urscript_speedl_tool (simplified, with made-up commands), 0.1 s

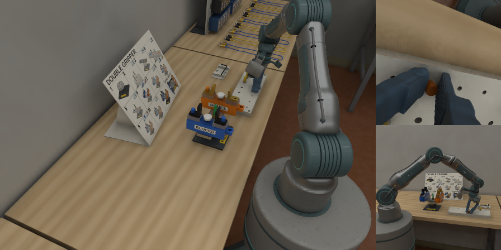R 331 797 1132, -10 97 -23, -37 -25 -89, 14. Base. Camera 1695, 2 67 74, 100 -3 0

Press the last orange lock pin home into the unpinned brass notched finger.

speedl(in_tool([0.000, 0.000, 0.000, 0.00, 0.00, 0.00]), a=5)
rq_move(231)
set_base([0.000, 0.000, 0.00])
